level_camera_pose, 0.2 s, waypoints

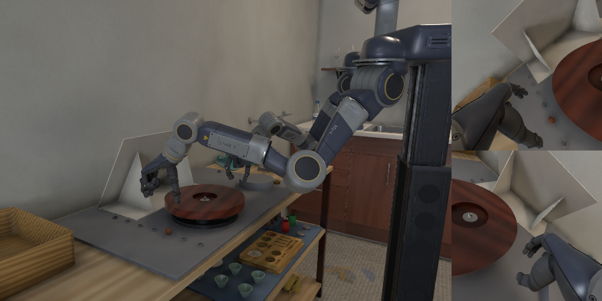R 50 348 1196, -1 100 -1, -90 0 44, 40, tips 15 20 124, 23 74 125, 6 74 125, -10 41 65, -22 39 59. L -178 318 894, 0 100 0, 85 0 -53, 92, tips 15 7 124, 24 -101 126, 6 -101 125, -10 -40 66, -22 -39 60. Base. Camera 455, 0 20 98, 100 -1 0
R512587549499600499410500544040t500500500i500500500m500500500r500500500l500500500 L456580474500600500585500447092t500500500i500500500m500500500r500500500l500500500 B500500500

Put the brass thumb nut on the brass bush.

R522587562500600500422501563042t500499500m500501500r500499501l501500500 L456580474500600500585500447094r500499500l501500499
